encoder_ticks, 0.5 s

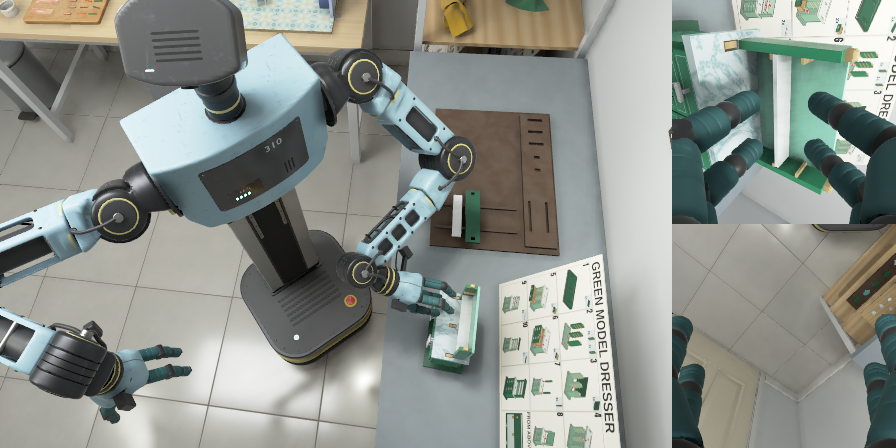R joints 46 103 -26 131 -70 99 125, 315 -357 437, 0 0 -100, 0 100 0, 112, tips 19 -66 131, 19 66 131, -19 66 131, -19 -66 131. L joints 40 32 -83 111 -8 -114 -68, 451 193 204, 61 59 -54, 38 37 84, 29, tips 19 23 131, 19 -23 131, -19 -23 131, -19 23 131. Torso joints 863. Base. Camera 605 -94 1261, -38 17 -91, 55 83 -7
2567,3217,1748,3544,1253,3171,3474,112,19,-66,131,19,66,131,-19,66,131,-19,-66,131,2504,2410,1105,3308,1955,752,1276,29,19,23,131,19,-23,131,-19,-23,131,-19,23,131,863,0,0,2048

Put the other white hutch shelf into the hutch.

2567,3216,1748,3543,1252,3171,3474,112,19,-66,131,19,66,131,-19,66,131,-19,-66,131,2387,2792,1233,3596,2198,939,1325,29,19,23,131,19,-22,131,-19,-23,131,-19,23,131,863,0,0,2048
